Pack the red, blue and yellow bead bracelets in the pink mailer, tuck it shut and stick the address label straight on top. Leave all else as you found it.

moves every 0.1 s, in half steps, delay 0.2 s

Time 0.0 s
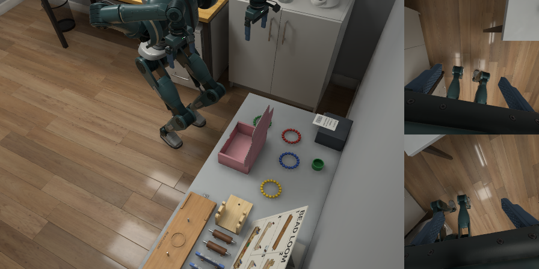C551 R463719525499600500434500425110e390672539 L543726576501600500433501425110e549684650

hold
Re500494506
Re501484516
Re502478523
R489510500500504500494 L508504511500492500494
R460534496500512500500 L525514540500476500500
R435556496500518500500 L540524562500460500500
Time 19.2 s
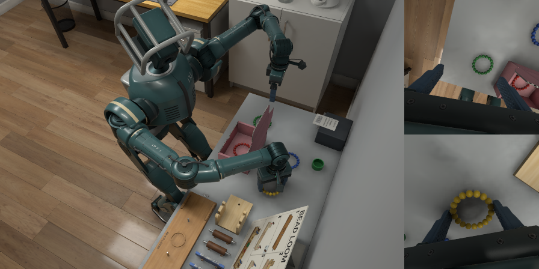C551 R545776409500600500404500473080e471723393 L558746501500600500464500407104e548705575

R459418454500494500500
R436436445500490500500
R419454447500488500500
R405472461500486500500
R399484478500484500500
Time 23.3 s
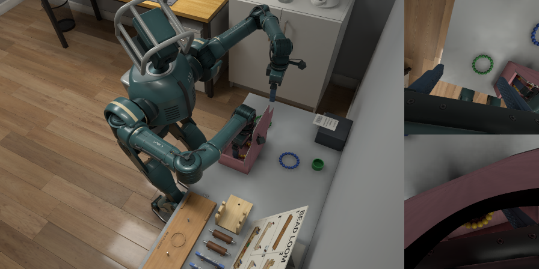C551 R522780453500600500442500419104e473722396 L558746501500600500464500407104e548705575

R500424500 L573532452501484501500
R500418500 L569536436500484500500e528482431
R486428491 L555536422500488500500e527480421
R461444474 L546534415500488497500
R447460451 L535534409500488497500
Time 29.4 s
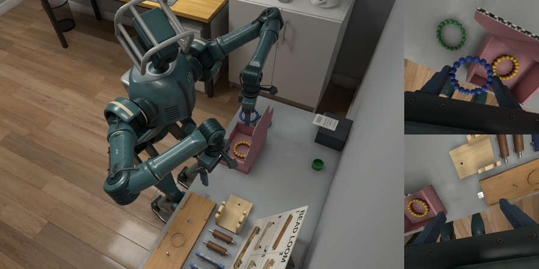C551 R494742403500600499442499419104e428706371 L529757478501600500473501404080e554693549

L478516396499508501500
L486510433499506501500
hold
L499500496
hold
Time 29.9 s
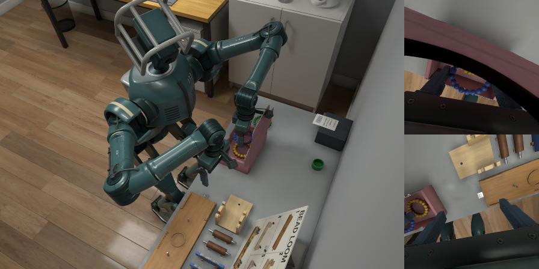C551 R494742403500600499442499419104e428706371 L522760454500600501466500406080e553691521

L500506497
L499530499500502500500
L499556499499504499500
L500564500
L500556500
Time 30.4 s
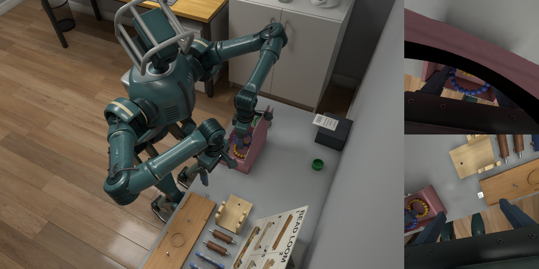C551 R494742403500600499442499419104e428706371 L522765453500600500465500406080e554692520

L500542500e502512487
L499530499
L500516500
hold
hold
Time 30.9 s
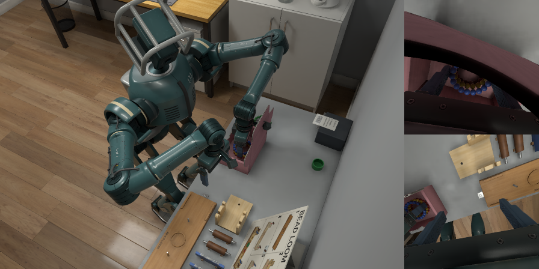C551 R494742403500600499442499419104e428706371 L522776453500600499464499407080e555697517

hold
L500498500500500500524
hold
L500500500
hold
hold
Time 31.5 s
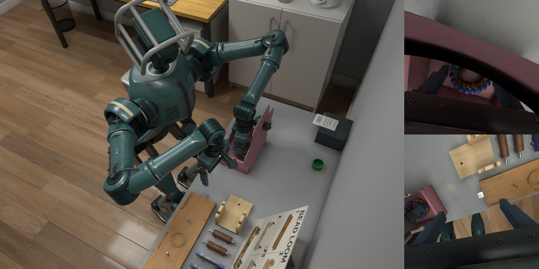C551 R494742403500600499442499419104e428706371 L522777453500600499464499407086e555697517

hold
L500482500
L500452500
L500428500
L499422501
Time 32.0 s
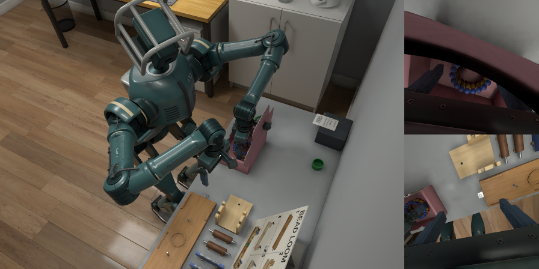C551 R494742403500600499442499419104e428706371 L522777453500600499464500407104e555697517

L486426508503500500500
L461434520e483460511
L457454522
L476480512
hold
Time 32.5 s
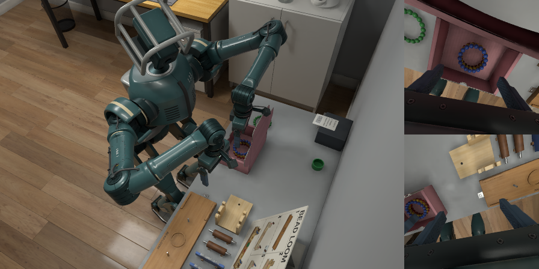C551 R494742403500600499442499419104e428706371 L518756455500600500465500406104e552688521

hold
hold
B497499504
B488494517
B477487535
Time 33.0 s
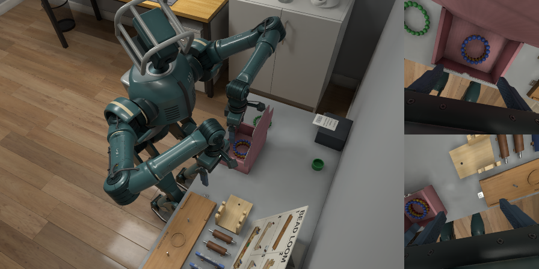C551 R494742403500600499442499419104e428706371 L515754457500600500465500406104e551686522

B467480551
L499498501 B460476561
B457475564
B459476562
B466479553
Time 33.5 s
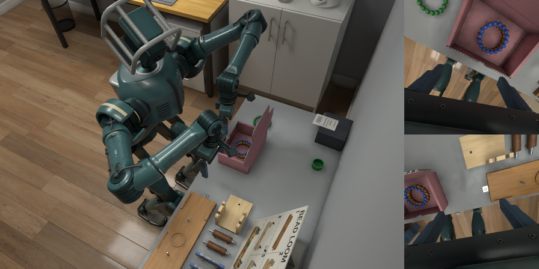C551 R492742414500600499454499411104e431706372 L505754470500600501478500402104e532687539

B475485540
B486492522
hold
hold
hold
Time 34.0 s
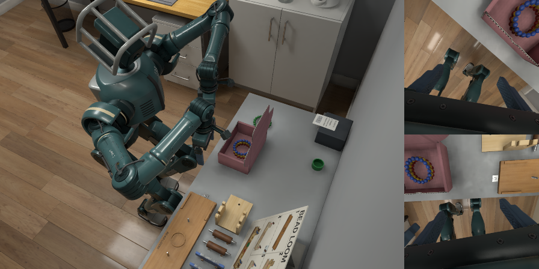C551 R486742426500600499470499405104e434706375 L490754484500600500495500400104e504686557

hold
hold
hold
R531492487506524497466 L540484492499482501466
R560482473513548496500 L581468486497462503500
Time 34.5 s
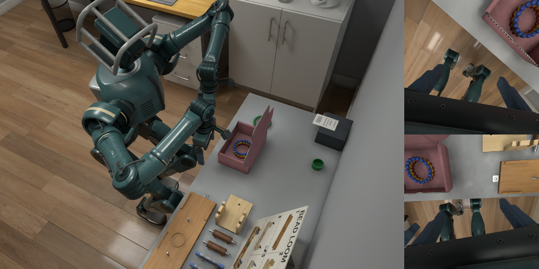C551 R486742426500600499470499405104e434706375 L490754484500600500495500400104e505686556

R561480472517558495500 L598460487496450504500
R546482478518560496500 L595456489493448504500e496494504
R536484482517560498500 L592450492493444504500
R531488487518558499500 L593448496494442506500
R530492491520556500500 L596454496496442507500
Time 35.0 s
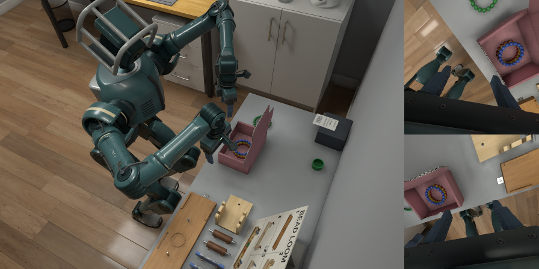C551 R497739421504600508440509421079e435706375 L506747481498600498523498403077e505687558

R530494491520556503500 L596462494496442507500
R531494492521556505500e496498498 L598474489498448507500
R530496494522556506500 L601486484498452507500
R531496492524556508500 L598504475497458506500
R534500492524556510500 L590520472498464504500
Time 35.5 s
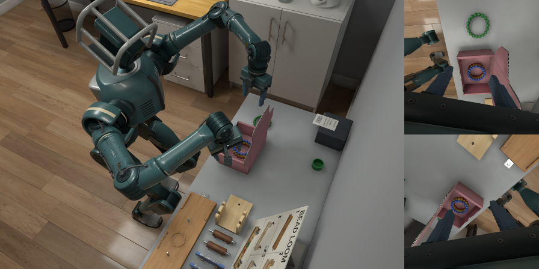C551 R505736418511597521408518465070e434706375 L532735479494599491570497428070e505687551

R538502494524556510500 L556520480500480503500
R540504492525554512500 L520510492500494500500
R538504494527552513500
R537506495524548513500
R524506496515530507500
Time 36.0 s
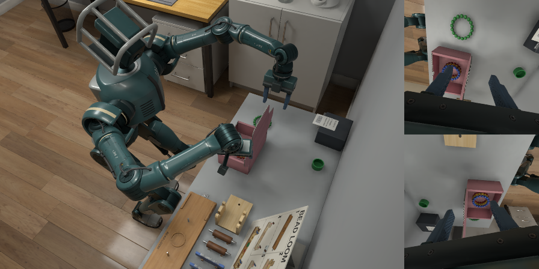C551 R516736416519592535404510525070e436708375 L552737474492599488588501452070e508693536

R507502499506512503500
hold
R500500500
hold
hold
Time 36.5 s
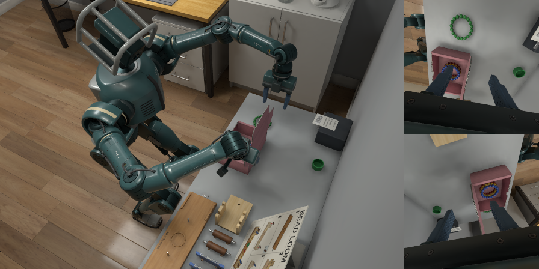C551 R521737415522588541412499548070e438710376 L552737474493599488588500452070e508693537

hold
L501500499
hold
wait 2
R498518510500498500460 L492518497500500500460
R498536521501496499460 L486538494500500500460e501500516
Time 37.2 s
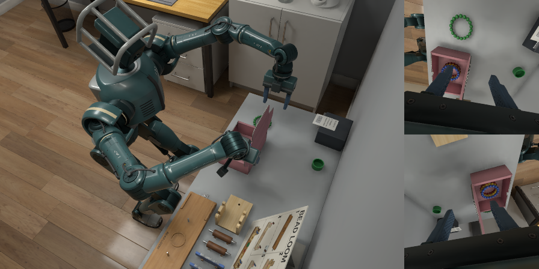C551 R521737415522588541412500548070e438710376 L553737473493599488588500452070e508693536

R502544526500496500460 L489548494500500500460e505508514
R507540521500498500460 L494544494499500499460e507510510
R507526513500500500460 L499530496499500499460e506510506
R503510503500500500461 L499510499500500500461
L499500499
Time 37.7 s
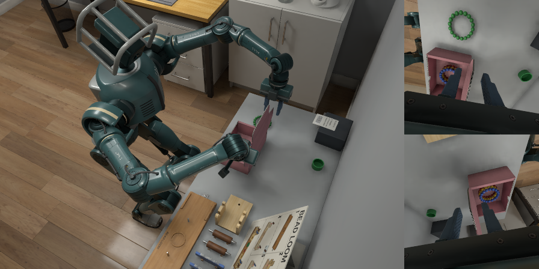C551 R521746420521588542411500546034e439713376 L550746472493599488588500452034e509695539

hold
hold
R499500501500504500500 L500500500500496500500
R496500504500520500500 L494500503500480500500
R490500507500536500500 L489500505500464500500
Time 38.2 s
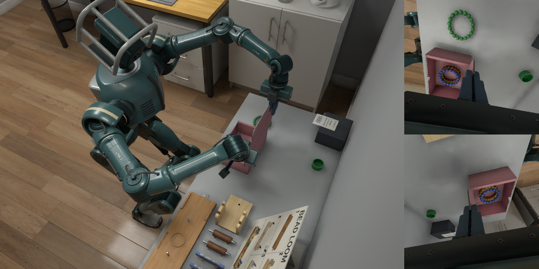C551 R522747420521588542411500546002e439714376 L550747472493599488588500452002e509695539

R487500510500544500500e468486484 L486500505500456500500
R488500511500546500500e472480488 L486500503500452500500
R490500513501548501500 L486500503500452500500
R491500514501548501500 L484500501501452501500
R493500515501546501500 L484500498501454501500
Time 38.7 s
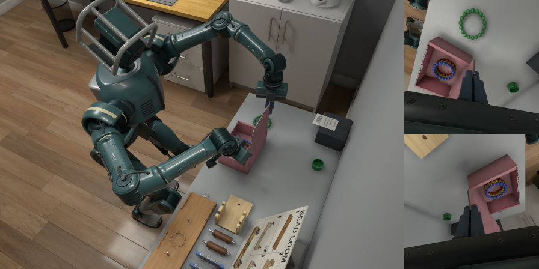C551 R519747422535588531433501574002e433711373 L547747473498599486599499486002e508692544

R493500515501546501500 L484500498500454500500
R495500515501546501500 L485500495500454500500e487476501
R495500515501546501500 L485498495501452501500e486474494
R497500517501546501500 L485498493501452501500
R498500518501546501500 L486500491500454500500
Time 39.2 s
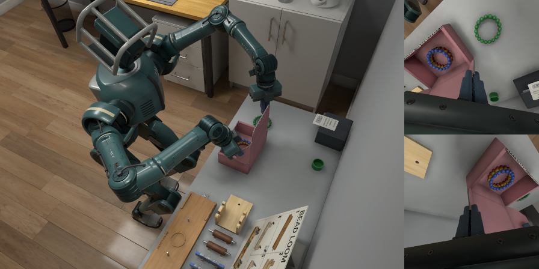C551 R517747426545588513471501596002e431706373 L543747473504599486596500529002e505687547

R500502517501546501500 L486500491500454500500
R500502517503546500500 L485500490499454499500
R497504520500546494500 L482502490494454494500
R492508524496546487500e529476530 L479506492490454490500
R490510524495542480500e528476532 L476508495485458484500e481474518
